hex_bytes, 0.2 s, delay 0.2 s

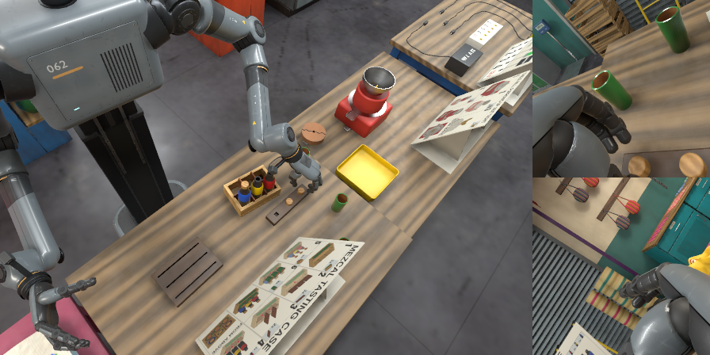R -327 761 107, 99 -14 3, 3 0 -100, 96, tips 17 -13 122, 29 106 123, 6 107 125, -18 107 121. L 196 915 522, 0 100 -1, -97 0 26, 33, tips 17 -22 123, 26 -71 124, 6 -72 124, -13 -41 67. Camera 979, 7 86 51, 100 -8 0

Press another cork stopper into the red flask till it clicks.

8008008008008008000008008008008008008008008008008008008008027FC862800800800A72800800800800800800800800800800800800
